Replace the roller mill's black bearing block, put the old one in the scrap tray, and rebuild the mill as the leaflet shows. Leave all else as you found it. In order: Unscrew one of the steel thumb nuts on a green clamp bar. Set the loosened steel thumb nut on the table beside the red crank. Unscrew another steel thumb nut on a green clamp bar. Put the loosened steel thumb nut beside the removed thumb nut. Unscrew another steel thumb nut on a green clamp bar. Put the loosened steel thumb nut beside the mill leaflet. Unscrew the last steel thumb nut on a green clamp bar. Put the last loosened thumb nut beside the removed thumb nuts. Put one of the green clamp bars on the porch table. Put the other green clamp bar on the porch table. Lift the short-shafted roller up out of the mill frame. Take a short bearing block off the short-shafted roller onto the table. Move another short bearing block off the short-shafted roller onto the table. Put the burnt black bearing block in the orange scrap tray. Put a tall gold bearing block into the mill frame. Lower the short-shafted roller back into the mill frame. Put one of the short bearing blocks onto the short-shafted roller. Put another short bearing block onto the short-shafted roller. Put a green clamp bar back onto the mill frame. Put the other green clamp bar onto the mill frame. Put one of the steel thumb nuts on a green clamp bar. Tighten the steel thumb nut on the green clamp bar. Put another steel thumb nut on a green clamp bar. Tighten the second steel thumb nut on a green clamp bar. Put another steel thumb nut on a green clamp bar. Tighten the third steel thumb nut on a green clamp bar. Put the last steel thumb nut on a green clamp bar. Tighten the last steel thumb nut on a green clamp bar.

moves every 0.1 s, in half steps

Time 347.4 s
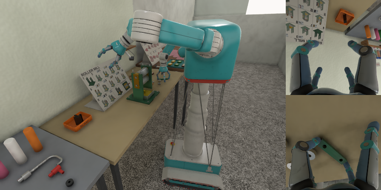C529 R543654596501600500600499503084t500451623i594500611m500549623r406500611e586559634 L450562461424564508537554424096t500555623i555500623m500445623r445500623e504516387

Ri493500505r506500505
Rt500509499i495500504m500486499r506500505
Ri497500502r505500504
R500498500r504500503
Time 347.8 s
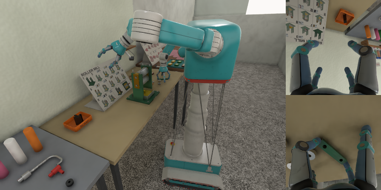C529 R543654596501600500600499503083t500452623i586500617m500548623r412500615e586559634 L450562461424564508537554424096t500555623i555500623m500445623r445500623e504516387

R502490501i499500500r503500502
R502482501i498500501
R502480501i496500502m500486499
R500482500i495500503r502500501
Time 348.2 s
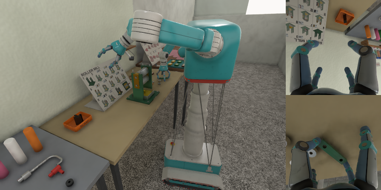C529 R543651596500600500600500503083t500451623i583500618m500548623r415500617e587557635 L450562461424564508537554424096t500555623i555500623m500445623r445500623e504516387

R500488500
Ri496500502r503500501
Rr503500502
Rr504500502
Ri498500501r504500502
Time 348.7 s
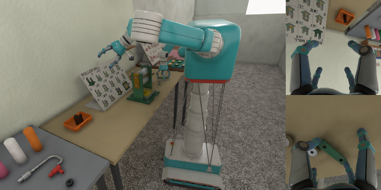C529 R543651596500600500600500503083t500451623i578500621m500548623r421500620e587556635 L450562461424564508537554424096t500555623i555500623m500445623r445500623e504516387

Ri498500501r502500501
Rr502500501
hold
hold
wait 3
